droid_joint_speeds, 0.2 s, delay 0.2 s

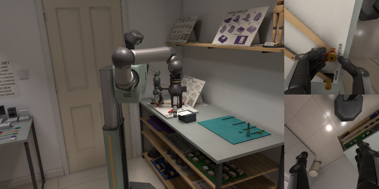R joints 163 60 -142 130 -84 32 55, 378 -346 374, 0 -1 -100, 0 100 -1, 126, tips 0 -75 145, 23 74 147, 0 74 147, -23 74 147. L joints 77 119 -110 92 -58 5 97, 121 707 75, 0 0 -100, -83 -56 0, 32, tips 0 26 145, 23 -23 147, 0 -24 147, -23 -23 147. Torso joints 793. Base. Camera 457 -1538 800, -21 94 -27, 98 20 -5

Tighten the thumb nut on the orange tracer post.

[-0.01, 0.00, 0.00, 0.00, 0.01, -0.01, 0.01, 0.00, 0.000, 0.000, 0.000, 0.000, 0.000, 0.000, 0.000, 0.000, 0.000, 0.000, 0.000, 0.000, 0.42, 0.05, -0.11, -0.06, -0.28, -0.19, 1.90, 0.80, 0.000, -0.024, 0.000, 0.000, 0.024, 0.000, 0.000, 0.023, 0.000, 0.000, 0.026, 0.000, 0.005, 0.000, 0.000, 0.00]
